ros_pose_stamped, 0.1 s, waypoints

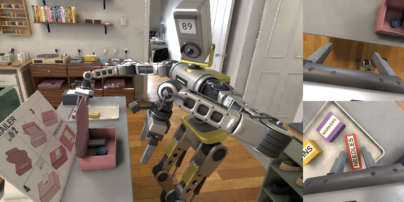R 595 -398 25, 28 29 -91, 72 -70 0, 44. L 406 318 188, 33 -9 -94, -26 -96 0, 110. Base. Camera 569 800 574, -33 -86 -40, -94 34 4
right_pose: {position: {x: 0.5950, y: -0.3976, z: 0.0246}, orientation: {x: -0.901, y: -0.380, z: -0.192, w: 0.081}}
right_gripper: {position: 0.0438}
left_pose: {position: {x: 0.4059, y: 0.3182, z: 0.1884}, orientation: {x: 0.976, y: -0.131, z: 0.172, w: 0.021}}
left_gripper: {position: 0.1100}
base: {forward: 0.0000, left: 0.0000, turn_left: 0.000}

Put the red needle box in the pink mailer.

right_pose: {position: {x: 0.5949, y: -0.3976, z: 0.0248}, orientation: {x: -0.902, y: -0.377, z: -0.192, w: 0.080}}
right_gripper: {position: 0.0172}
left_pose: {position: {x: 0.4057, y: 0.3184, z: 0.1883}, orientation: {x: 0.977, y: -0.126, z: 0.167, w: 0.024}}
